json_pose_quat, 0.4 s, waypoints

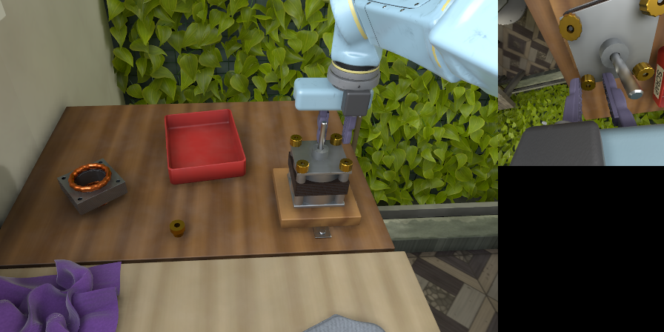R 443 -290 105, 0 0 -100, 100 -5 0, 26. Camera 618 215 463, -5 -77 -63, -100 6 1
{"arm": {"position": [0.443, -0.290, 0.105], "rotation": [0.002, -0.725, -0.689, 0.000], "gripper": 0.026}}

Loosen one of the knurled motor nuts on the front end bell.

{"arm": {"position": [0.444, -0.291, 0.105], "gripper": 0.000}}
